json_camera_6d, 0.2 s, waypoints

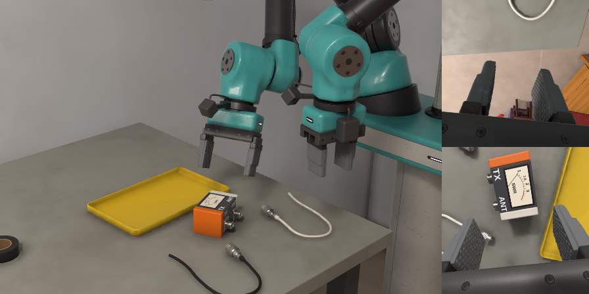R 11 35 1354, -18 98 -1, -92 -16 35, 80. L 184 28 1229, -1 92 38, 88 -18 45, 44. Camera 659, 1 -92 -39
{"right": {"position": [0.011, 0.035, 1.354], "rotation": [-0.346, -0.077, -0.935, -0.920, -0.165, 0.354], "gripper": 0.080}, "left": {"position": [0.184, 0.028, 1.229], "rotation": [-0.482, -0.341, 0.807, 0.876, -0.176, 0.449], "gripper": 0.044}}

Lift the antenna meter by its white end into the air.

{"right": {"position": [0.011, 0.037, 1.354], "rotation": [-0.347, -0.078, -0.935, -0.920, -0.164, 0.355], "gripper": 0.072}, "left": {"position": [0.184, 0.028, 1.228], "rotation": [-0.485, -0.341, 0.806, 0.875, -0.177, 0.451], "gripper": 0.044}}
